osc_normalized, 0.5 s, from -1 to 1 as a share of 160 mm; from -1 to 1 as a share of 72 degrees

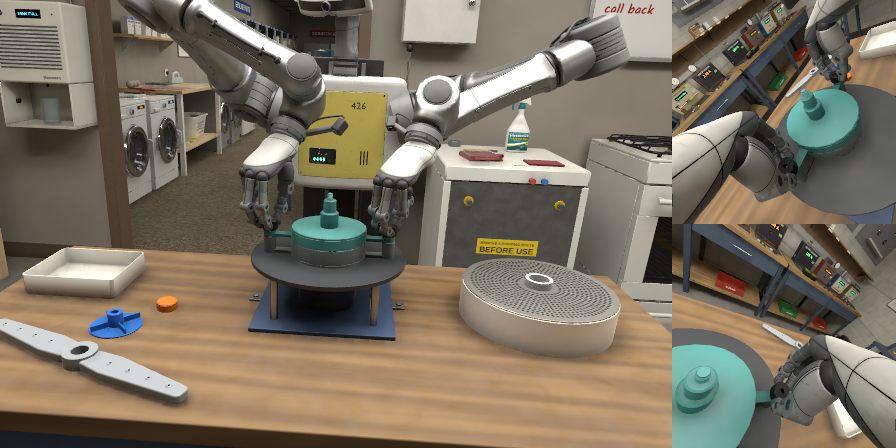R 552 -99 976, -1 -1 -100, 85 -53 0, 18, tips 16 32 134, 26 66 136, 6 67 135, -11 47 60. L 551 111 976, -1 0 -100, -84 54 1, 18, tips 16 -33 134, 27 -67 135, 7 -67 136, -11 -47 60. Base. Camera 1382 57 1245, -95 -5 -31, -6 100 4

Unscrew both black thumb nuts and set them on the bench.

[-0.005, -0.009, 0.001, 0.004, 0.006, 0.753, 0.94, 0.000, 0.000, 0.000, 0.000, 0.000, 0.000, 0.000, 0.000, 0.000, 0.000, 0.000, 0.000, 0.009, -0.010, 0.009, 0.002, -0.003, 0.754, 0.95, 0.000, -0.005, -0.006, 0.000, 0.000, 0.000, 0.000, 0.000, 0.000, 0.000, 0.000, 0.000, 0.000, 0.000, 0.000]
